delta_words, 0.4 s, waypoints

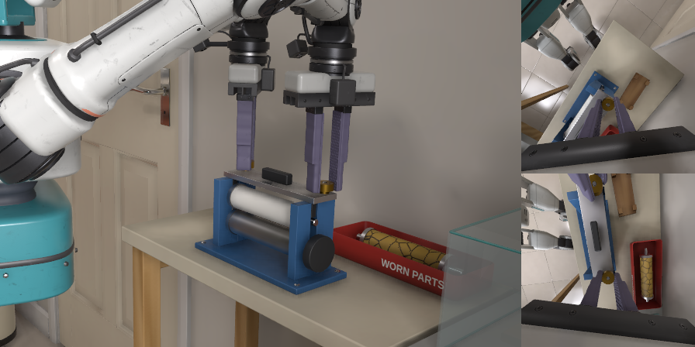R 104 231 945, 0 100 0, 90 0 43, 27. L -18 231 1083, 0 100 0, 10 0 99, 27. Base. Camera 1201, 1 23 97, 100 -3 0

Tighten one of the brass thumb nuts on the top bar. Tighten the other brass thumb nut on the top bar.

R right 0 cw 2 open 21 L right 0 cw 2 open 21
